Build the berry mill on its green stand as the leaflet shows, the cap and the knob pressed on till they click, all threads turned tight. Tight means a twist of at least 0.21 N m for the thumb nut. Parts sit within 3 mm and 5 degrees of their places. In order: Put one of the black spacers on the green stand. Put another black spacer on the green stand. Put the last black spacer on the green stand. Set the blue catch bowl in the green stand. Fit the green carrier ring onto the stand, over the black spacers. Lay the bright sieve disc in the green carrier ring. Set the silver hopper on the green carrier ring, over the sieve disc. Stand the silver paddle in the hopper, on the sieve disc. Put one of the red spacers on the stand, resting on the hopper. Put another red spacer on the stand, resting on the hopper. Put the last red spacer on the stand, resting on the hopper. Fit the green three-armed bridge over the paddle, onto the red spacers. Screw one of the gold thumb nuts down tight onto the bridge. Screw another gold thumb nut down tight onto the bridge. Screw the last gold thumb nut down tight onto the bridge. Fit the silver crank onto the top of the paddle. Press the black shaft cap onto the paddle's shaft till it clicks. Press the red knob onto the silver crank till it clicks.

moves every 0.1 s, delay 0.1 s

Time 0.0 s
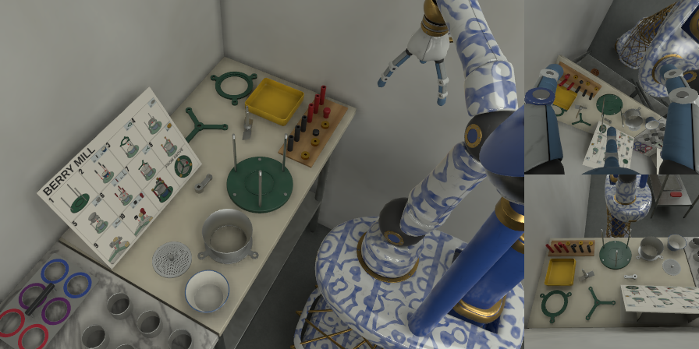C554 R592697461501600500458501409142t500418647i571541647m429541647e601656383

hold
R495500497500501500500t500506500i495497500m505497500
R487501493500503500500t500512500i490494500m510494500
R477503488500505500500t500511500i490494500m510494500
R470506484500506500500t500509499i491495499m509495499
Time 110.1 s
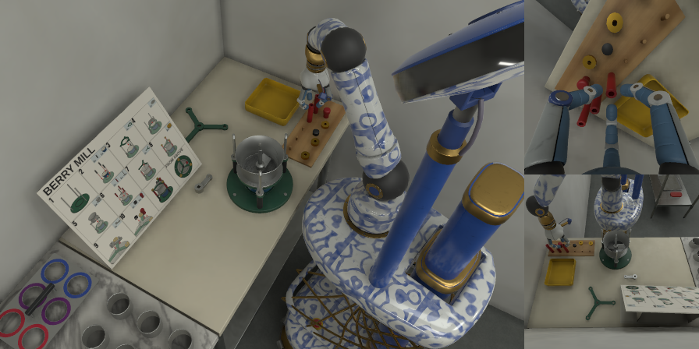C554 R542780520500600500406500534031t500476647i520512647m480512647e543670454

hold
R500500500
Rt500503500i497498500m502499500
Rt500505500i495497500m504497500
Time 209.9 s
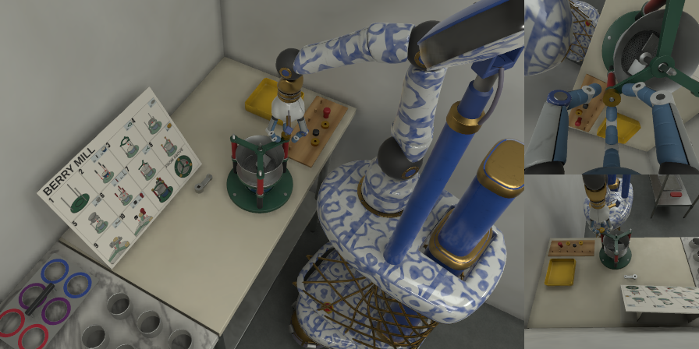C554 R518755467500600498406501534035t500474647i522513647m478513647e584654439

R500500500500445500500
R500500500500445500500
R500500500500444500500
R500499500500445501500
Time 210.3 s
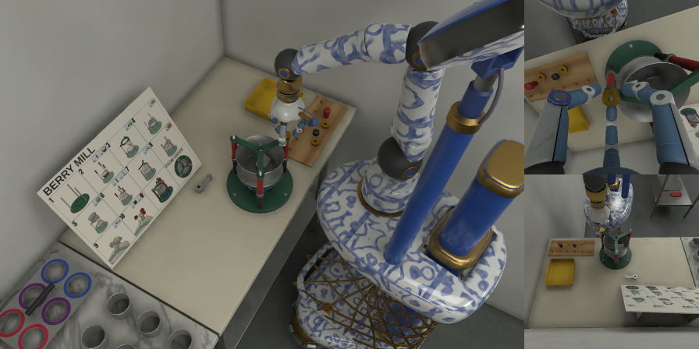C554 R518755467502600498411501455035t500474647i522513647m478513647e583654439

R500499500500445501500
R500500500500445500500e502500504
R500500500501445500500
R499500499500443501500t500504500i498498500m502499500
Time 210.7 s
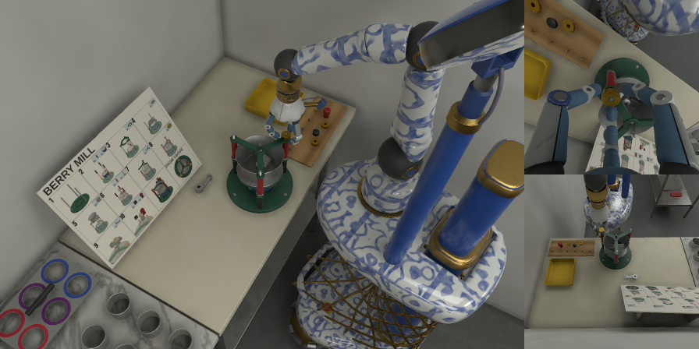C554 R518755467502600500471500404035t500474647i522513647m478513647e584654440

R500500501500445501500t500506500i496497500m504497500
R500500500500445500500t500506500i496497500m504497500
R500500500500445500500t500506500i495497500m505497500
R500500500500449501500t500501500i495497500m505498500
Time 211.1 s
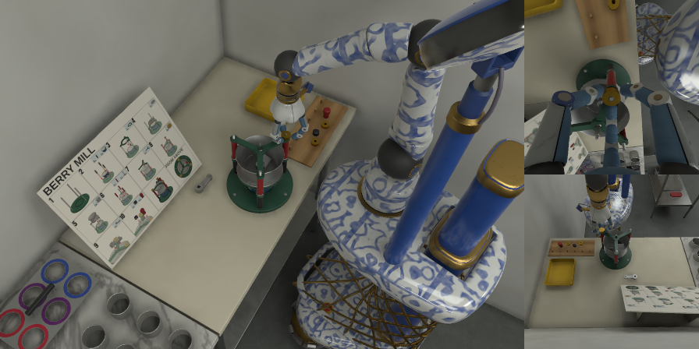C554 R518755467502600501559500419025t500480647i518510647m482510647e584654441

R500500500500467501500i498499500m502499500
Rt500506497i495496497m505497497
R499500500500498500500t500511495i490493494m510495494
R500500500t500514494i486490492m514493492
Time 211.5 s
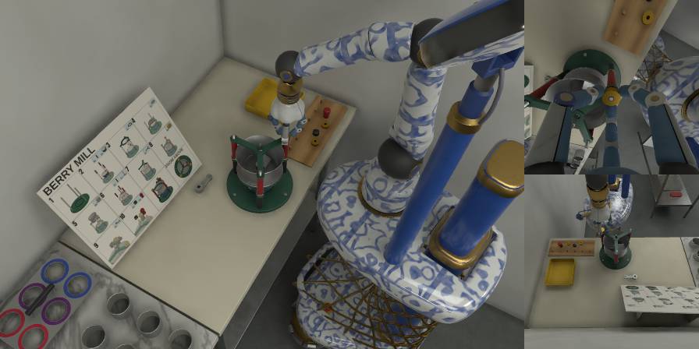C554 R518755467501600502580500440022t500481647i517511647m484509646e585654441

Ri487490492m513493493
R500499500500504500500t500512495
R500499500500523500500m512492494
R500499500500543500500i488490493
